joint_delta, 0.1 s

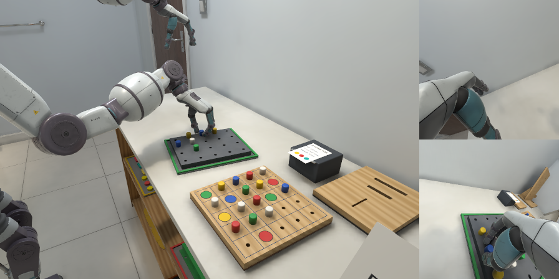R joints 38 13 -17 82 -17 -96 75, 753 -301 47, 0 1 -100, 41 -91 -1, 20, tips 21 38 153, 34 78 155, 9 78 155. L joints 102 22 -95 76 59 -65 63, 879 -3 340, 0 0 -100, -100 0 0, 119, tips 22 14 152, 30 -130 154, 6 -130 154. Torso joints 549. Camera 174 -1078 512, 55 69 -47, 77 -64 -3

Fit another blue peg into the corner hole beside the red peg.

R500500500500500500500491t500503500i500496500m500495500
